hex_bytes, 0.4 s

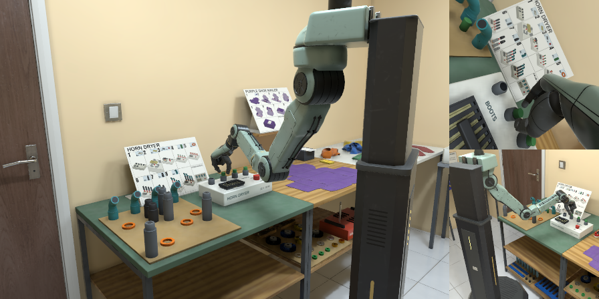R -16 459 1659, 15 93 33, -87 -3 50, 17, tips 19 31 149, 20 81 150, 8 53 84, -13 49 78. Base. Camera 584, 0 21 98, 100 2 0

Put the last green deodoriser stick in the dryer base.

A139376698D58108B1D6F8008008008027F18018047FE81A800800800800800800
